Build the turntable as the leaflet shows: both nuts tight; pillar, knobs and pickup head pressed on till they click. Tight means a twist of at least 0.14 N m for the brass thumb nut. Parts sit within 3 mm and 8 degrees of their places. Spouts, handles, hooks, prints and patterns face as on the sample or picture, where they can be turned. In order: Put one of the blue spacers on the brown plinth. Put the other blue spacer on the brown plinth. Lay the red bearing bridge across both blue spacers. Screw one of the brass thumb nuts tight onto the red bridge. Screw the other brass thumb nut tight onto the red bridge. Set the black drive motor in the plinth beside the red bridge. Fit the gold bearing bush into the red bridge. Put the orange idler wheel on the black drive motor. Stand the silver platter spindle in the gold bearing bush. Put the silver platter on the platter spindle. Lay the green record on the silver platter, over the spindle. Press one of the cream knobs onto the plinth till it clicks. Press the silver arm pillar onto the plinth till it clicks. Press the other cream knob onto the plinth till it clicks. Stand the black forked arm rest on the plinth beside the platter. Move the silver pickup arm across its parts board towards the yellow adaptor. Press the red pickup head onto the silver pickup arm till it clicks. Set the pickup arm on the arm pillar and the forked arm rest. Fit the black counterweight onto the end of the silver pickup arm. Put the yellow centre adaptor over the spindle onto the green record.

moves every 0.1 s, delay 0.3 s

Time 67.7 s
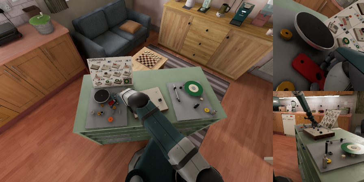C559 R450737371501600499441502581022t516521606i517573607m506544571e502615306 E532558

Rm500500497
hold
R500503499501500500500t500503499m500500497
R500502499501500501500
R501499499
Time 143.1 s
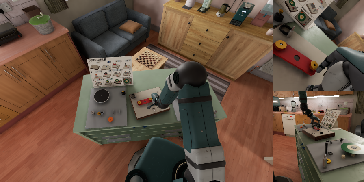C559 R533714356500600500488500599022t516521624i514572625m506543574e542575311 E532558

R488500503499497500500i500501501
R490500507i500503501
R492500509500499500500i500504501
R496500511i499506501
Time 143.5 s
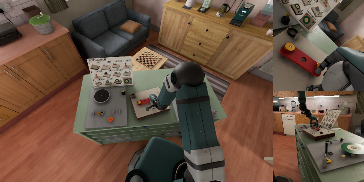C559 R529714355500600500484500599020t516521624i515569625m506543574e540575310 E532558

R499500513i499507501
R504500512
R507500511501502500500i499507500
R510500507500503500500i498504500
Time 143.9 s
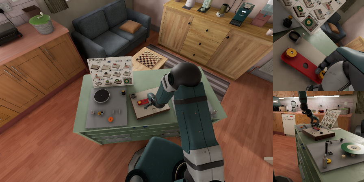C559 R526714359500600500483500599020t516521624i516569625m506543574e539576311 E532558

R512500504500503500500
R512500500
R511500496500502500500i500497500
R510500493500502500500
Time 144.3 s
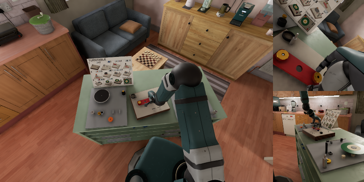C559 R529714363500600500485500599023t516521624i515576626m506543574e541577311 E532558

R508500491i501495499
R504500489
R501500488i501495499
R497500488i501495499
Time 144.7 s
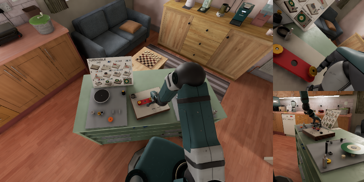C559 R533714361500600500488500599023t516521624i514575626m506543574e543576311 E532558

R493500490500498500500i501495500
R490500493
R488500496500497500500
R487500500500497500500i501500500
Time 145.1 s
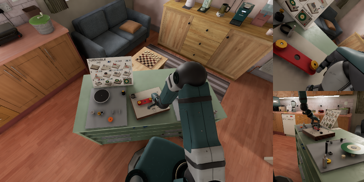C559 R533714356500600500488500599022t516521624i515572625m506543574e542575311 E532558

R488500503500497500500i500501500
R490500507i500503500
R493500509500499500500
R496500511i499506501
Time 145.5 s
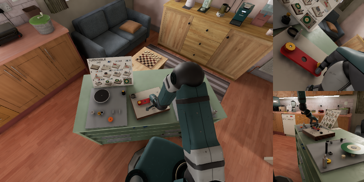C559 R529714355500600500484500599020t516521624i516569625m506543574e540575311 E532558

R499500513i499507501
R503500512500501500500i498506501
R507500510500502500500i498505501
R510500507500503500500i498503500
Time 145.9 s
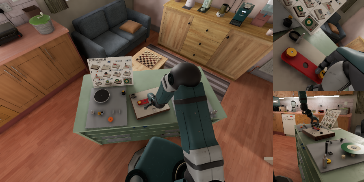C559 R526715359500600500482500598020t516521624i516569625m506543574e539576311 E532558

R512500504500503500500
R512500499500503500500
R511500497i501498500
R507500497500501500500i501497500
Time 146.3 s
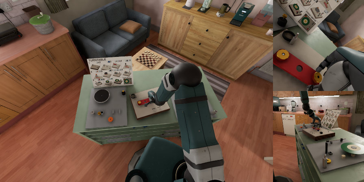C559 R529714363500600500485500599023t516521624i514575626m506543574e541577312 E532558

Ri501496500
Ri501496500
Ri501496499
R501500499i500495499
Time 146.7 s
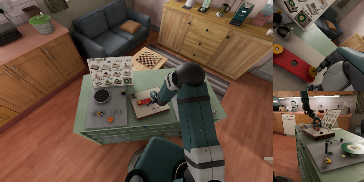C559 R532715362500600500488500599023t516521624i515575626m506543574e542577312 E532558

R503500496500500500500
R505500491500501500500
R503500488i501495500
R501500488500500500500
R497499489500499500500
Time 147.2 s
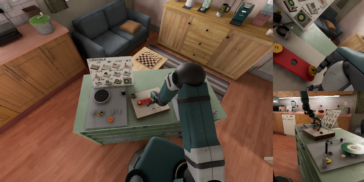C559 R533715361500600500488500599022t516521624i515574625m506543574e543576311 E532558

R493500490500498500500
R490500493500497500500
R488500496500497500500
R488500500500497500500i500501500
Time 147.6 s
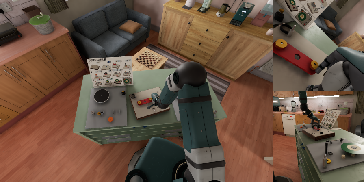C559 R534715357500600500488500599021t516521624i515571625m506543574e543576311 E532558

R489500503500498500500i499503500
R491500506500498500500i499504500
R492500509i499505500
R495500512i499507501
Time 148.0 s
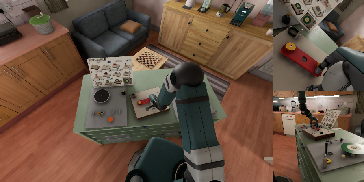C559 R529715355500600500484500599020t516521624i516568625m506543574e540576311 E532558

R499500513i499508501
R504500512500501500500i499507501
R508500510500502500500
R510500507500503500500
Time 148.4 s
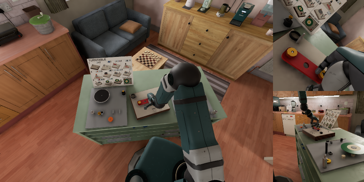C559 R526715359500600500482500598020t516521624i516570625m506543574e539577311 E532558

R511500504500503500500
R512500500500503500500i500498500
R511500496i500497500
R509500493500502500500i500496500
